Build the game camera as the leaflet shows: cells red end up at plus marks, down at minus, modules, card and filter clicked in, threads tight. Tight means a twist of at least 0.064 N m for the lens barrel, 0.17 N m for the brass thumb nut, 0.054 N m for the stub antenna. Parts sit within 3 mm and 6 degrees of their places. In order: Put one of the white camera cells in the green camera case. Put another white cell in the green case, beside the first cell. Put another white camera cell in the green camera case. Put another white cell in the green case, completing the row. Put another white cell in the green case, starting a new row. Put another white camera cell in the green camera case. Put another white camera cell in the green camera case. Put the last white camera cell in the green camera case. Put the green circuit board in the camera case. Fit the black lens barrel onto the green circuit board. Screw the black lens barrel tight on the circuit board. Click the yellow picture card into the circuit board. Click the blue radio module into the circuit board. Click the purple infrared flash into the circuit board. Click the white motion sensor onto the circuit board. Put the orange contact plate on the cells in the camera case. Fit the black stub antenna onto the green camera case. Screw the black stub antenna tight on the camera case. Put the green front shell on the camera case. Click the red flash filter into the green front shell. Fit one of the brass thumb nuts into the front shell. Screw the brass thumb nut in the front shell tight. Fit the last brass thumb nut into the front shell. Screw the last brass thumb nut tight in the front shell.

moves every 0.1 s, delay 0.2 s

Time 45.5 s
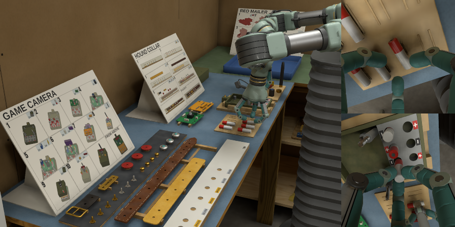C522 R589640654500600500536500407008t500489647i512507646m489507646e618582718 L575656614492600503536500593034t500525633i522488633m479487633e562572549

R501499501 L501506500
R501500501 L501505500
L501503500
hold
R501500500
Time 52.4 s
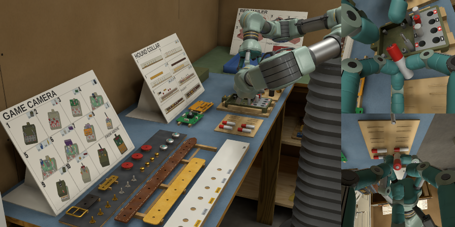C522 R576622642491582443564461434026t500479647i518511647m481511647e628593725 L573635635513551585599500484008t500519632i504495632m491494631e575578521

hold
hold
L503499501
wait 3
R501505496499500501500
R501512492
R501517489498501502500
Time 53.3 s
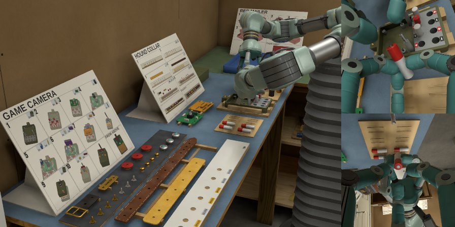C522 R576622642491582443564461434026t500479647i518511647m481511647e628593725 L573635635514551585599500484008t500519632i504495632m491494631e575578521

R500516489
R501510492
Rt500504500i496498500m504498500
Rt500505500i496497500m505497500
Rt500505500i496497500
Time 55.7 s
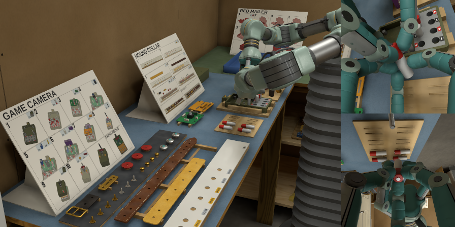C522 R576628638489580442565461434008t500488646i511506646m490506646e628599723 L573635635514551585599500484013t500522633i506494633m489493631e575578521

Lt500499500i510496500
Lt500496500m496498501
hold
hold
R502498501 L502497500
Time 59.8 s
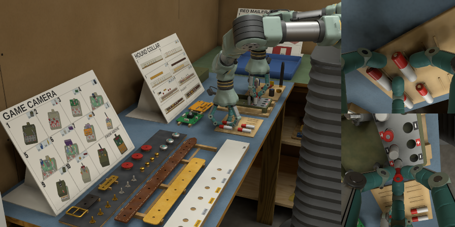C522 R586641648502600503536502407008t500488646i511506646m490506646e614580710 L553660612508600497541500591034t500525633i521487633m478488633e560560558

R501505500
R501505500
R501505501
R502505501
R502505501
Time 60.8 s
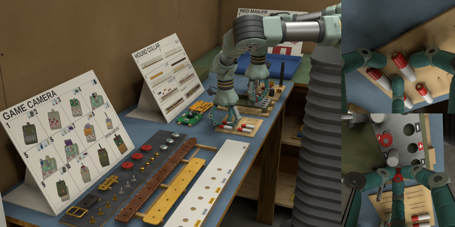C522 R586646648502600503536502407008t500488646i511506646m490506646e614584710 L553660613508600497541500591034t500525633i521487633m478488633e560560558

hold
hold
L500498500
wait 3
Rt500509495i489492493m510493494 L501500500
Rt500503499i497498499m503498499 L502501500t500495500i496502500m504502500
Rt500499500i501500500m499501500 Lt500494500i496503500
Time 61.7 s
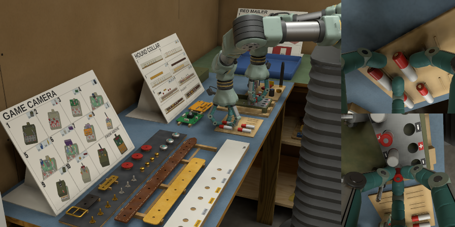C522 R586646648502600503536502407008t500488646i511506646m490506646e614584710 L552660612508600497541500591034t500525633i521487633m478488633e560560558

Rt500498500i502501500m498501500 Li496503500m504502500
Rt500497500i503502500m497502500 Lt500501499i496503500m504503500
Li496503500m504503500
Rm498501500 Li496502500m504503500
Rm498501500 L501499500i496502500m505502500
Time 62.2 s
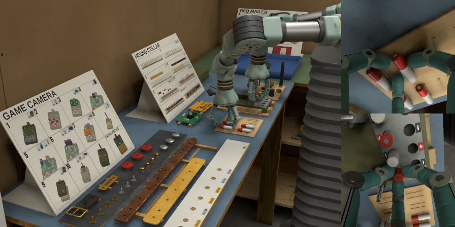C522 R586646648502600503536502407014t500485647i513507647m488507647e614584710 L553661613508600497541500591026t500522633i517490633m482490633e560560558

Rt500499500 Li496502500m505502500
Li496502500m505502500
Li496502500m505503500
Li496502500m504503500
Li496502500m505503500
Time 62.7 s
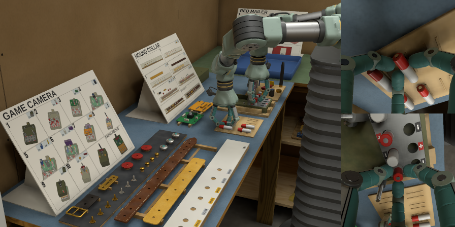C522 R586646648502600503536502407018t500483647i515508647m485508647e614584710 L552661612508600497541500591018t500524632i512493632m488493633e560560558

Li496503500m500500499
Li496503500
Lt500497500i499501499m502502498
Lt500494498i496503496m506504496
Lt500491496i492506492m510506493
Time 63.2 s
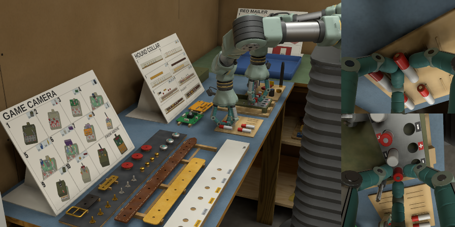C522 R586646648502600503536502407018t500483647i515508647m485509647e614584710 L552661612508600497541500591013t500524632i507495633m492495633e560560558

Lt500490495i490508491m511507492
hold
Lt500489495i490509491m510506492
hold
Lm510505492
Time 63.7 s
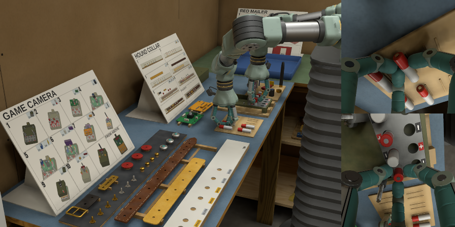C522 R586646648502600503536502407018t500483647i515508647m485509647e614584710 L552661613508600497541500591009t500523633i507494633m495497632e559560558

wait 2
R501497500 L502497499
R501488500499499501500 L502489500500499499500
R501478500497498503500t500496500i503502500m497502500 L504479501502496498500
R501469500490495507500 L508472506506487496500
R501467499484491512500 L514472510511478492500m510506492
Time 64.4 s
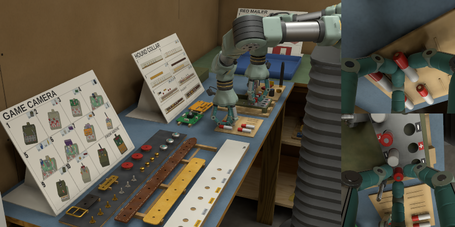C522 R586645648502600503536502407018t500483647i515508647m485509647e614584710 L553660613508600497541499591008t500522633i506495632m495497632e560560558

R499469498479488515500 L520474516515468486500
R497472496478487518500 L522477518517461480500
R494474493477487520500 L523479519517458475500
R492474491478487521500e531531525 L522481517516458471500
R491475490481489519500 L523482518515460467500
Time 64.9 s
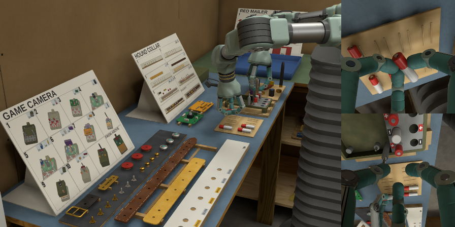C522 R584632646486597480549489413026t500479647i518510647m482510647e622584722 L559649618521596518505480598007t500521633i506496632m495497632e562560546

R492478491485492515500 L523483518513462464500
R495485494491496509500 L524483520511466462500
R499492497495498505500 L525482520509469461500
R501497499 L524483520507476466500
L521485517505483473500
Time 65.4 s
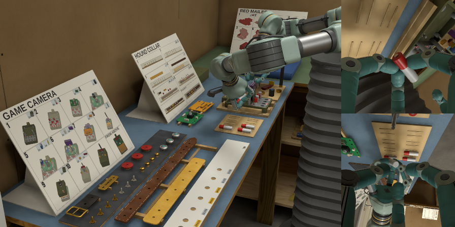C522 R580622642468582452565482426026t500479647i518510647m482510647e631594729 L569641627541572556438478575007t500521633i506496632m495497632e568573532

L514490512504491484500
L508494506
hold
hold
hold
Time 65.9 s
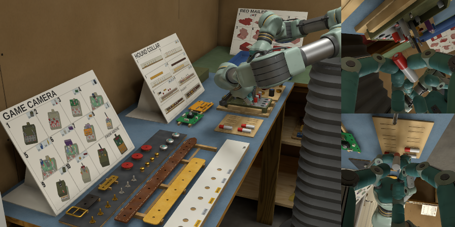C522 R580622641467580451566482427026t500479647i518510647m482510647e632595729 L577635634548551572417500556007t500521633i506496632m495497632e570580529

R498505497500500499500
R495510493499500498500
R493515490499499498500
R493515491499499498500
R496510494
R499504497t500504500i495498500m504498500
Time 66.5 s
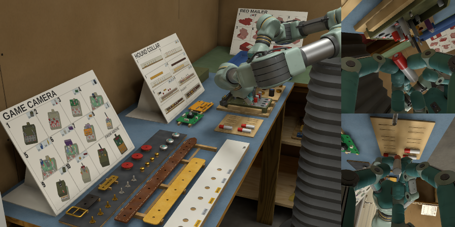C522 R578625639468581450566481427026t500479647i518510647m482510647e631597727 L577635634548550572417500556007t500521633i506496632m495497632e570581529

Rt500505500i495497500m505497500
Rt500505500i495497500
Rt500505500i495497500m505497500
Rt500505500i495497500m505497500
Rt500505500i495497500m505497500
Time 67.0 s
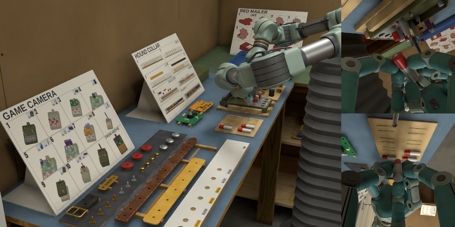C522 R577628638470581450566480428017t500483647i514508647m486508647e630599725 L577635634548550572417500556007t500521633i506496632m495497632e570581529

Rt500501499i497499498m502499499
Rt500506497i491495495m507496495
Rt500510494i486492490m513492491
Rt500514493i482490489m517490489
Rt500513493i483490489
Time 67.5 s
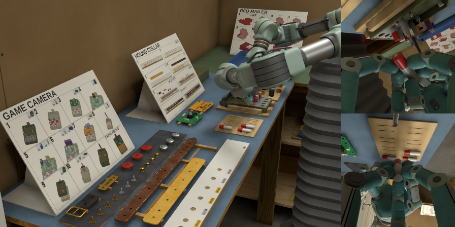C522 R577628638470581450566480428011t500486647i511506647m489507647e630599725 L577635634548550572417500556007t500521633i506496632m495497632e570581529

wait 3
Lt500493496i492505494m508505494
Lt500498499i497502498m503502498
Lt500501500i501500500m499500500
Lt500502500i502499500m498499500
Lt500503500i503499500m497498500
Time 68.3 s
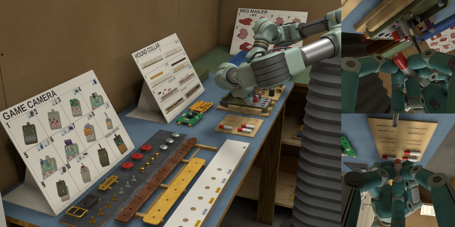C522 R577628638470581450566480428008t500487646i510506647m490506646e630599725 L577635634548550572417500556008t500522633i506495633m495497632e570581529

Lt500504499i503498499m496498499
Lt500508500i511494500m485492500
Lt500504500m487493500
R502498501 L501498499t500499500m490495501
R504494504501501499500 L497494493t500494500
R508490508502503497500 L492489486499500501500i502499500
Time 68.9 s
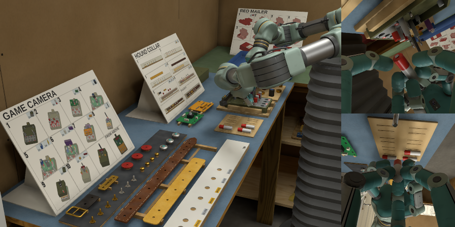C522 R577628638470581450566480428008t500487646i510506647m490506646e630599725 L577635634548550572417500556028t500529633i515490632m484490632e570581529

R512491510505506493500 L491490481499503507500
R517497510507510489500 L493496480498506514500t500501500i503499500m498499500
R520504508511514484500 L497504480497511523500t500501500
R521510507514518481500 L499510479495514530500
R521513506517521480500 L501514479494520537500e498477499
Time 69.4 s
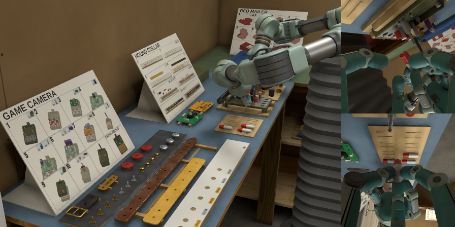C522 R580626641472585455559479422008t500487646i510506647m490506646e629594726 L574633628547554570419495558031t500524633i520488633m480489633e572577525

R521516505519523480500 L502517479491525541500
R520518505520522482500 L503518480489529542500
R518519504519520485500 L503518482486532541500
R513520504514515489500i484489490 L503518482484534538500
R509519502510511493500 L503519482481535536500
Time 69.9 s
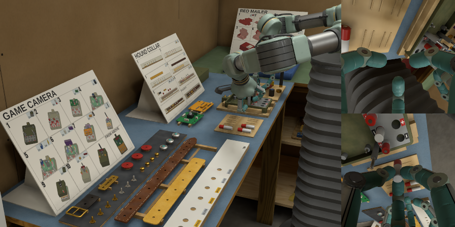C522 R589633644490598484527488404008t500487646i510506647m490506646e620586718 L573640618528581551453466581034t500525633i522487633m478488633e572567524

R505514502 L503521481479536533500
L503522481478535529500
L503520482481529523500e486498535
L502517484485522516500e490503525
L502510489491512509500
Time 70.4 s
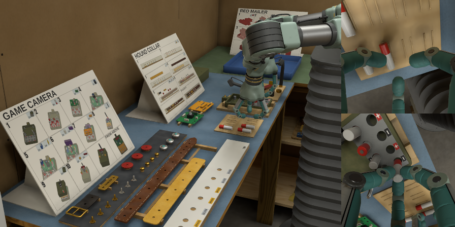C522 R593640645500600500510500401008t500487646i510506647m490506646e616586712 L573651608498598518518482597034t500525633i522487633m478488633e565560536

hold
L502501499
hold
hold
hold
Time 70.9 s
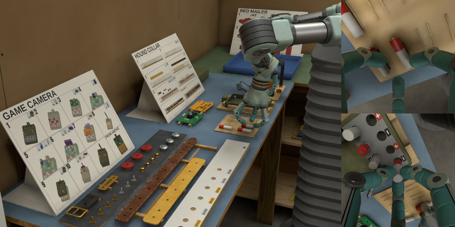C522 R593640645500600500511500401008t500487646i510506647m490506646e616586711 L573655603486599506538500592034t500525633i522487633m478488633e563560543

L501501500499500499500
L501503500
R501499500 L501505501499501498500
R501500500500500499500 L501506501499501498500
L501506501499500497500
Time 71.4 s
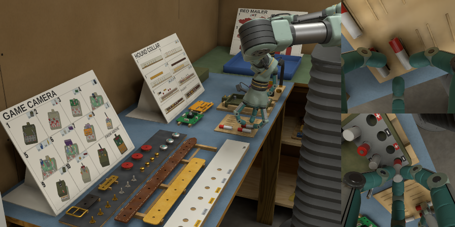C522 R593640645500600500511500401008t500487646i510506647m490506646e616586711 L573656603487599505539500592034t500525633i522487633m478488633e563561543

R502500500501500499500 L501506500499500497500
Rm515491491 L501505501499500497500
R501500499 L501504501
R501501500 L502502501499500499500
R501503500
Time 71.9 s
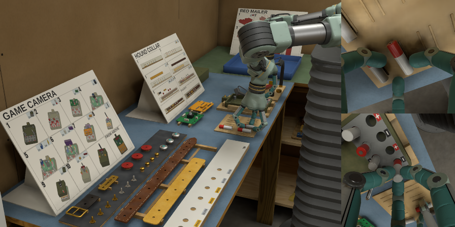C522 R593641645501600501511501401008t500487646i510506647m490506646e616586711 L573660604491600504539500592034t500525633i522487633m478488633e562562544

R501504501
R501505501
R502505501 L501499500
R502505500
R502505500
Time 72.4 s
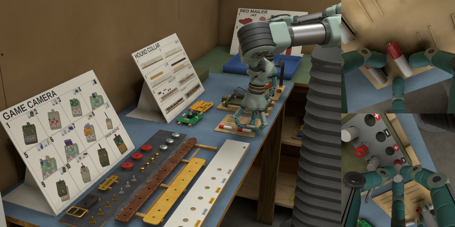C522 R592642645501600501511501401008t500487646i510506647m490506646e616587711 L573660604492600503539500592034t500525633i522487633m478488633e562563545

R501505500
R501505500
R501504501
hold
hold
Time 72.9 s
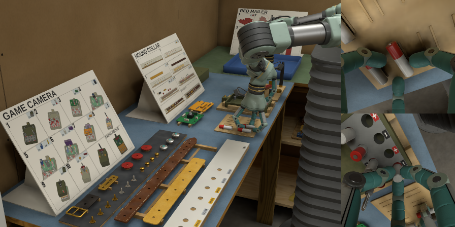C522 R593645645501600501511501401008t500487646i510506647m490506646e616589710 L573660604492600503539500592034t500525633i522487633m478488633e562563545

hold
Rt500508496i489493494m510494495 L501500500
Rt500502499i497498499m502498499 L501501500t500495500i496502500m504502500
Rt500499500i501500500m499500500 Lt500494500i495503500
Rt500498500i502501500m498501500 Lm504502500
R501500500t500497500i503502500m497502500 Lt500501499i495503499m504502500
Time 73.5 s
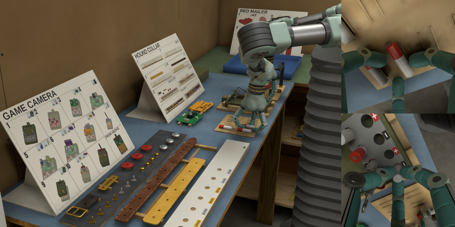C522 R593646645501600501511501401009t500486646i511506647m489506646e617589710 L573661604492600503539500592033t500524633i522488633m478488632e562563545

Li495503500m504502500
Lm504502500
Ri502501500 Li496502500m504502500
Rm499501500 L502499501i495502500m504502501
Ri501501499 Lt500499500i495503500m504502501
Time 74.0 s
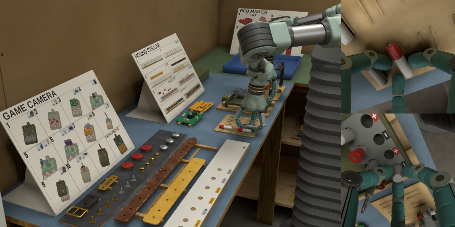C522 R593646645501600501511501401017t500483647i514508647m486508647e617589710 L573661604492600503539500592023t500524633i514492633m485491632e562563545

Li496503500m504502500
Li495503500m504503500
Li500500499m504503500
Lm504503500
Lm504503500
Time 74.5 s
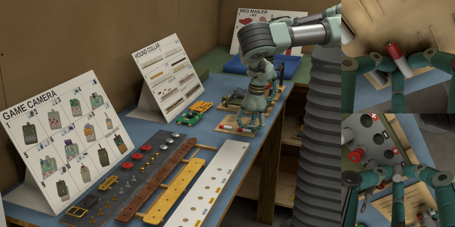C522 R593646645501600501511501401018t500483647i515509646m485509647e617589710 L573661603492600503539500592016t500523633i510494634m490494633e562563545

Li501500500m504504500
Lt500497500i499501500m501502499
Lt500493498i495503497m504504496
Lt500490496i491505494m508506492
Lt500489494i490506492m510508490
L500499500500500500500i493505494m510509490
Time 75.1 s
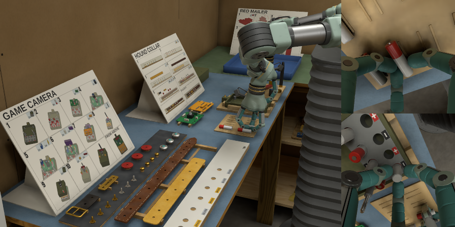C522 R593646645501600501511501401019t500483647i515509646m485509647e617589710 L573661604492600503539500592012t500522633i508495632m493493633e562563545

L500499500i493505494m509510491
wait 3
R501497500 L500498500
R501489501499500500500 L500489501500501500500
R500480501497498500500t500496500i503502500m497502500 L500480502502503500500
R496473501492493502500 L500473508507511500500e505491481
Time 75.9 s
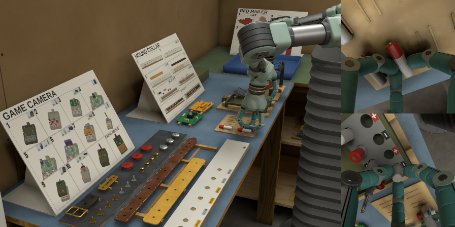C522 R593646645501600501511501401019t500483647i515509646m485509647e617589710 L573661604492600504540500592010t500522633i506496631m494493633e562563545

R491470500485486504500e505494510 L501473515513520499500t500490495i491506493m510507492e509495473
R484469500478480507500 L502475522520529500500e512498468
R479470500473475510500 L501477526526536502500
R475469501470473514500 L500478528530539506500t500491496
R474470500470473516500 L500480529532540510500m510508492
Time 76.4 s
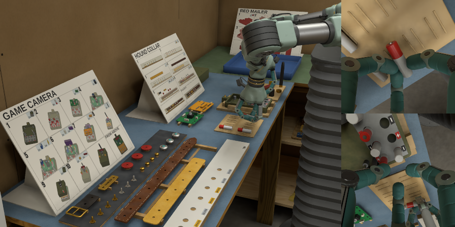C522 R589636644499599486525486404026t500479647i518511646m482511647e619587716 L573652608495598518558488581007t500520632i506495631m495495632e565560537

R476474499476479515500 L501482528532538513500e513511475
R480478498482485512500 L501483527532535516500e510513483
R488486499490492507500 L500485524529528516500e506510489
R495492499 L500487520524521514500e501505499
L501490518519516512500e499507502
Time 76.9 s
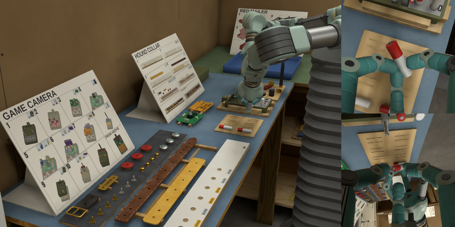C522 R578623643492584447561462430026t500479647i518511646m482511647e628593725 L573643622506580560593474525007t500520632i507495632m495495632e571563524

R502499500499500501500 L502491518517514512500e502520499
R502499501 L502489520517513513500m510509491
L502488521517511513500
L502488516513508510500
L503493509
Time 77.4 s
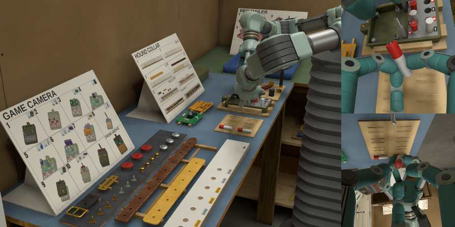C522 R576622643491582443564461434026t500479647i518511646m482511647e628594725 L573638631512559580599491492007t500520632i507495632m495495632e573569522

hold
L503498502
hold
hold
R501503496502500501500 Lm510509490
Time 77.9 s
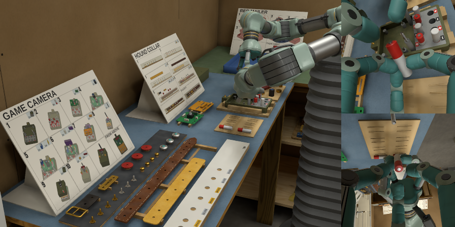C522 R576622643491582443564461434026t500479647i518511646m482511647e628594725 L573635635513551585599500485007t500520633i507495632m495495632e574576521

R501508491504501503500
R501512487506502505500
R501513487506502505500
R501509491504501504500
R502504495502501502500t500502500i499499500m502498500
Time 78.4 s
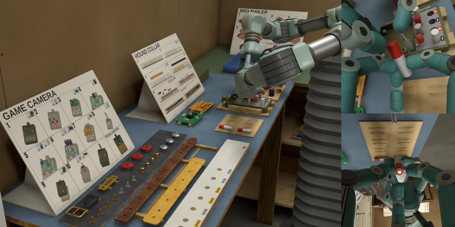C522 R576624640488583446565465432026t500479647i518511646m482511647e627594723 L573635635513551585599500485007t500520633i507495632m495495632e574576521

Rt500505500i496498500m504497500
Rm504497500
Rt500505500i496498500m505497500
Rt500505500i496497500m505497500 Lt500492497m510509489
R501499500t500505500i496497500m505497500
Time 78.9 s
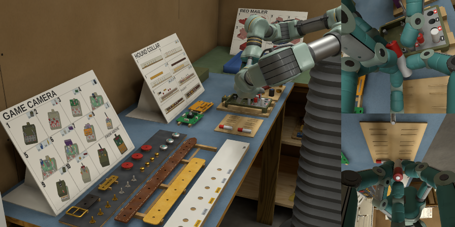C522 R576627638484585450564470430019t500483647i516509646m485509647e626595722 L573635635513551585599500485007t500520633i507495632m495495632e574576521

Rt500501500i496497500m505497500
Rt500499500i500500499m505497500 Lt500491496m509507492
Rt500505498i494497497m506497497
Rt500511495i488494493m511494492
Rt500513494i487493492m512493491
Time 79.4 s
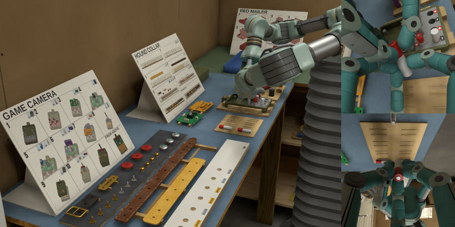C522 R576627638484585450565470430012t500485647i513507647m490506648e626595722 L573635635513551585599500485007t500520633i507495632m495495632e574576521

Rt500510495i488493494m511494493
hold
hold
Rt500510495i488492493m511493493 Lt500493497i492505494m508507493
Lt500497499i496502498m503503498
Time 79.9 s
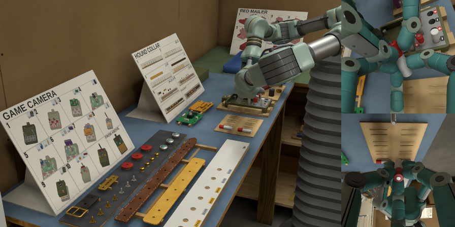C522 R576627638484585450565470430009t500487646i512507646m491505646e626595721 L573635635513551585599500485007t500520633i507495632m495495632e574576521

Lt500501500i501500500m499500500
Rt500511495i487491493m512493493 Lt500502500i502499500m498499500
Ri487491492m512493492 Lt500503499i503498499m497499499
Lt500504499i503498499m497498499
Rt500511494m513492492 Lt500508500i511494500m486493499
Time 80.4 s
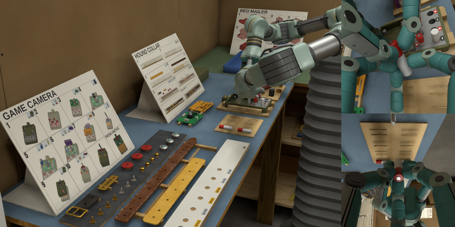C522 R576627638484585450565470430009t500487646i512507646m491505646e626595721 L573635635513551585599500485011t500522634i508495632m494494633e574576521

Rt500512494 Lt500505500m487494500
Ri486490492 Lt500500499m490496501
Ri486490491m514492491 Lt500495500i504498501
Lt500495500
Lt500497500
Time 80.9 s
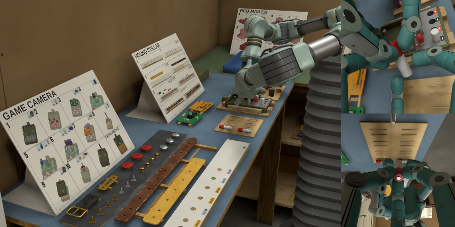C522 R576627638484585450565470430008t500487646i512507646m491505646e626595721 L573635635513551585599500485032t500527633i519489632m481488632e574576521

R502498501t500513493i485489490
R503493505501501499500m515491490 L501494494
R505486509502503497500 L500489484499500499500t500502500i502499500m498500500
R510484513504507495500 L498491475493497495500
R515486515507511492500 L496498470486492489500i502499500
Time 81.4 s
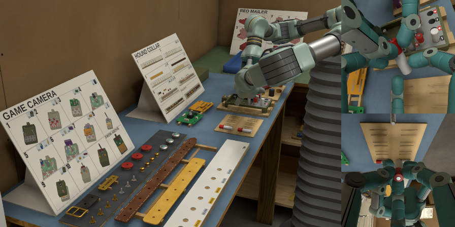C522 R576626638485585450564470429008t500488646i512507646m491505646e626595722 L573634634513551585599500485030t500523633i519489632m481488633e575576521

R518493515508514490500 L496506470478487483500
R518499513509515490500 L495512472472482480500
R519505512510517489500 L495516473468478479500
R521509511512521488500 L494518473464472479500e485477521
R524513511515525487500 L494520473462467480500
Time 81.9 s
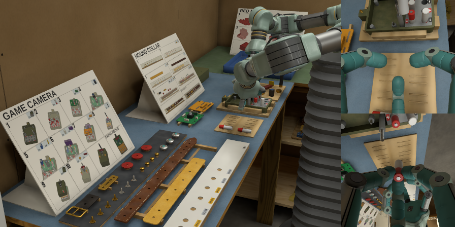C522 R582623644487591460548471417008t500488646i512507646m491505646e625588724 L571636622513566574598481500034t500525633i521488633m479488633e576567516

R524516509516526488500 L494520473461464483500
R522519509516526490500 L494522473461462487500
R520522508515524492500 L493523471461461491500e479496542
R516525507513522493500 L494524472464463495500e482504538
R511526504511516495500 L495522474471470498500e486507532
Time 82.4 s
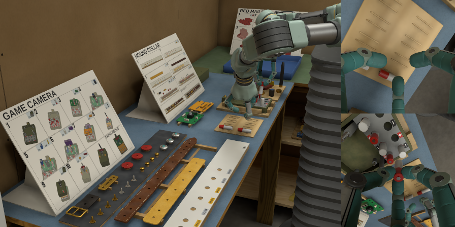C522 R592630650495599487507487401008t500488646i512507646m491505646e622584721 L567647607510595528572474565034t500525633i522488633m479488633e570558527

R507523502507511497500 L497518479480479500500
R504513500504505499500 L499509487489489501500
hold
hold
R501498501500500500500i486488490 L502498501500500500500
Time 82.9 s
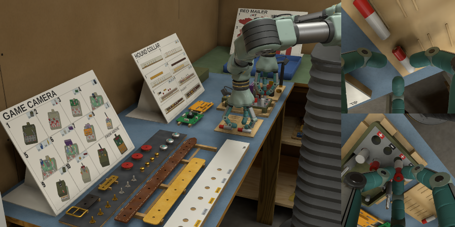C522 R595640651500600500487499401008t500488646i512507646m491505646e620587717 L564655597508600497543499590034t500525633i522488633m479488633e564559539

hold
L501499501
R501499500501500499500 L501502501
R500500500501500498500 L502504500500499500500
R500500500502500497500 L502506500
